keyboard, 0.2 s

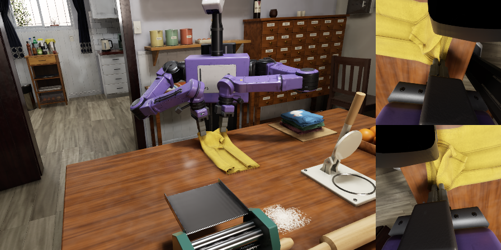R 44 464 1117, 13 99 3, 32 -2 -95, 6. L 141 465 1151, -12 99 -6, -33 2 95, 5. Base. Camera 531, -2 35 93, 100 5 0

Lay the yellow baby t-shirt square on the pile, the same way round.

R> d5 r25 s12 x2 L> d4 r25 s12 j1 x5
